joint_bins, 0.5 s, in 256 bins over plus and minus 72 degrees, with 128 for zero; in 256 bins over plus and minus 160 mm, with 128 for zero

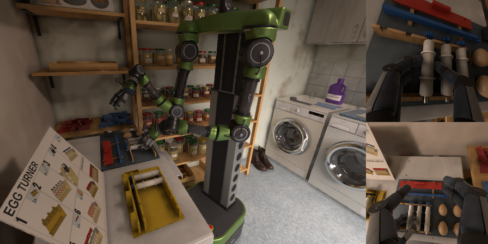R joints 23 5 138 50 -102 90, 530 -301 1108, 69 -12 -71, -17 -99 0, 65, tips 0 -42 145, 12 40 147, -12 40 147. L joints -43 -2 102 43 -45 88, 461 -178 886, 58 -38 -72, -30 -92 24, 20, tips 0 21 146, 12 -16 146, -12 -16 147. Torso joints 644. Base. Camera 879 626 1388, -63 -68 -37, -74 67 2

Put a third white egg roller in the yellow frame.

128 128 128 128 128 128 132 128 128 128 128 128 128 128 128 128 128 128 133 125 124 133 4 128 118 123 128 136 125 128 136 125 128 128 128 128
